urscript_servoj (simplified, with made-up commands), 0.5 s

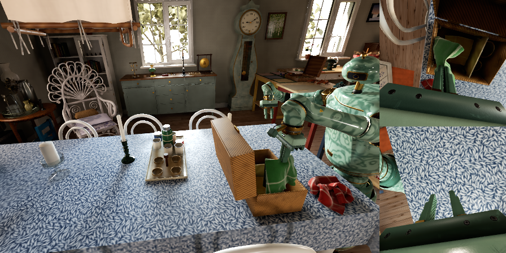R joints 80 48 -46 106 142 -125 -1, 507 -197 153, -7 42 -91, 98 18 0, 30. L joints 131 50 -102 58 147 -131 71, 606 452 252, 1 -1 -100, 28 -96 1, 2. Torso joints 181. Base. Camera 857 1073 683, 16 -88 -44, -99 -17 -3
right: servoj([1.3926, 0.8381, -0.7980, 1.8578, 2.4731, -2.1748, -0.0247])
right: rq_move(185)
left: servoj([2.2839, 0.8736, -1.7775, 1.0145, 2.5733, -2.2810, 1.2465])
left: rq_move(251)
set_torso([0.181])
set_base([0.000, 0.000, 0.0000])

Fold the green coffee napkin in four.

right: servoj([1.3927, 0.8376, -0.7983, 1.8567, 2.4733, -2.1751, -0.0251])
left: servoj([2.1888, 0.9104, -1.7430, 1.0525, 2.4617, -2.1625, 1.1741])
left: rq_move(255)
